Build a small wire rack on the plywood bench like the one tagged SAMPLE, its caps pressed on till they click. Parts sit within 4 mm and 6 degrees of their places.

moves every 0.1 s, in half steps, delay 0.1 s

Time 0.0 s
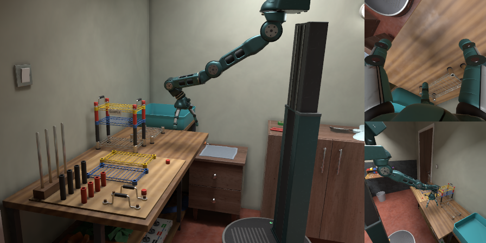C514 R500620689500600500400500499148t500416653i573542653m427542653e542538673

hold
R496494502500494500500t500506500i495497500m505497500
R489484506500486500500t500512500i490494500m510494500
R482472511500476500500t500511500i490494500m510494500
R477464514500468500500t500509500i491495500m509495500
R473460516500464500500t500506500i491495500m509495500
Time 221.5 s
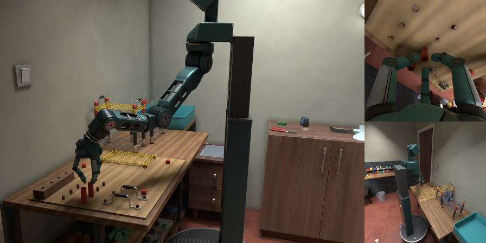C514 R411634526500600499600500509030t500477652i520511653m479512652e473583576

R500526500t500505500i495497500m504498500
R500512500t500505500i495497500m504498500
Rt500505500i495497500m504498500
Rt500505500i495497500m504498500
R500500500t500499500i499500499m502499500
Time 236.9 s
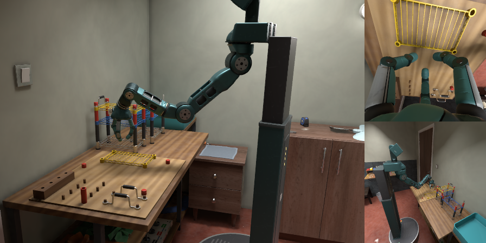C514 R424618610500600500582500442038t500473652i524514653m476514652e499585608

B540502564
B542502571
B543502573
B541502571
B538502568
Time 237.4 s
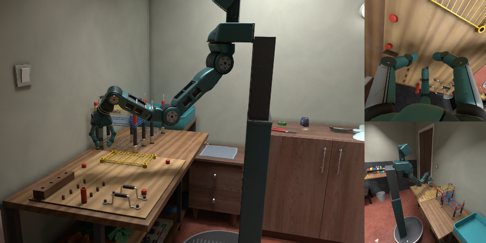C514 R408618578500600500594500465038t500473652i524514653m476514652e482585595

B533501560
B528501549
B521500537
R501498501 B513500524
R500498503 B505500511
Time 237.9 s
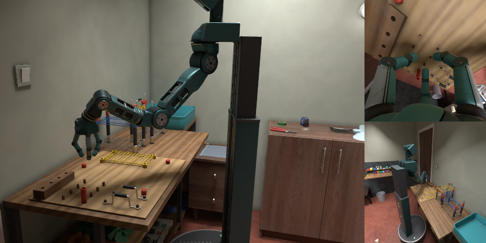C514 R402618548500600500599500486038t500473652i524514653m476514652e470585580

R502498504
hold
hold
hold
hold
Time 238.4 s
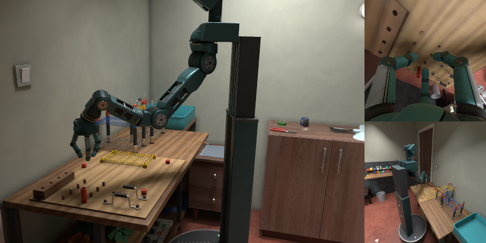C514 R402618548500600500599500487038t500473652i524514653m476514652e470585580

hold
hold
hold
R506508476500492500500
R510518447500482500500
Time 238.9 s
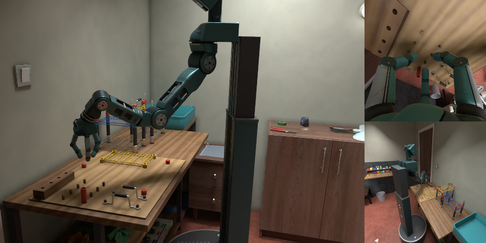C514 R402618547500600500599500487038t500473652i524514653m476514652e470585580

R515526420500472500500
R517532403500466500500
R519534397500464500500
R517534403500466500500
R514530421497472500500
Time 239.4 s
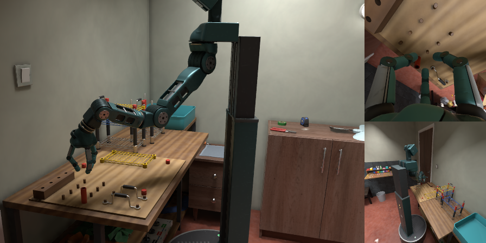C514 R406625527500600501599500511038t500473652i524514653m476514652e472581572

R508522446497480500500
R505512473499490501500
R502502491499496501500
R500500500
hold
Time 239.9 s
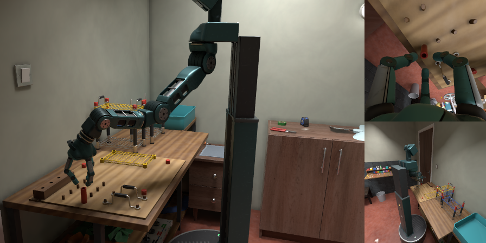C514 R408630514500600500596500527038t500473652i524514653m476514652e472576566

hold
hold
hold
R497518500t500505500i495497500m504498500
R496534502
R497542500501500499500t500505500i495497500m504498500
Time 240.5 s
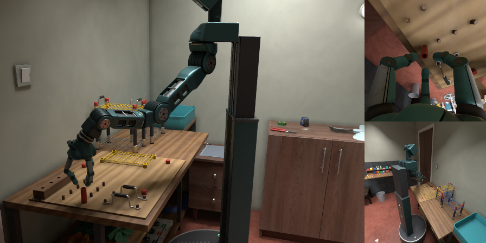C514 R408631514500600500596500527037t500474652i523513653m477513652e472576566

R499538499t500505500i495497499m504498500
R499526499t500505500i495497499m504498500
R500512500t500505500i495497500m504498500
Rt500505500i496498500m504498500
R500500500t500505500i496498500m504498500
